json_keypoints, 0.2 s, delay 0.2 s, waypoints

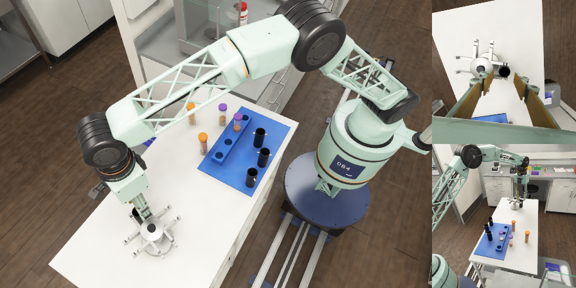R 815 -541 153, 0 0 -100, -30 -95 0, 62. Base. Camera 992 -169 982, -48 -28 -83, -51 86 0
{"arm": {"points": [814.9, -541.0, 273.0, 827.1, -502.1, 153.0, 802.5, -580.2, 153.1]}, "base": [0.0, 0.0, 0.000]}

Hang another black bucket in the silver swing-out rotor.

{"arm": {"points": [736.6, -506.2, 283.0, 748.7, -467.0, 163.0, 723.7, -545.3, 163.1]}, "base": [-0.2, 0.0, 0.000]}
